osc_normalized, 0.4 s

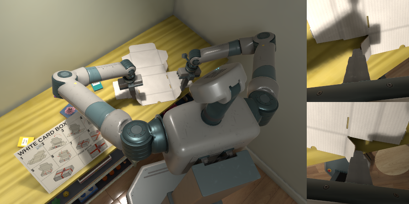R 503 -180 60, -9 14 -99, -2 -99 -14, 0. L 520 120 59, -10 -13 -99, -8 -99 14, 0. Base. Camera -229 350 1367, 45 -22 -86, -30 -95 8

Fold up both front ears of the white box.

[0.010, 0.268, -0.062, 0.068, -0.083, -0.053, 1.00, -0.017, -0.267, -0.065, -0.072, -0.074, 0.053, 1.00, 0.000, 0.000, 0.000]
